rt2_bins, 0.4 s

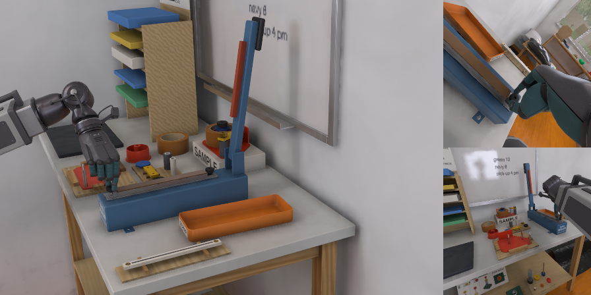R 433 -377 887, 0 0 -100, -24 -97 0, 0, tips 15 33 122, 16 64 122, 7 32 70, -8 29 64, -17 31 56. Base. Camera -313 -1432 1444, 69 63 -35, 66 -75 -4

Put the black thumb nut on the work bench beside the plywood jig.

0 128 129 130 128 128 128 255 128 129 128 128 128 128 128 128 128 128 128 128 128 128 128 128 128 128
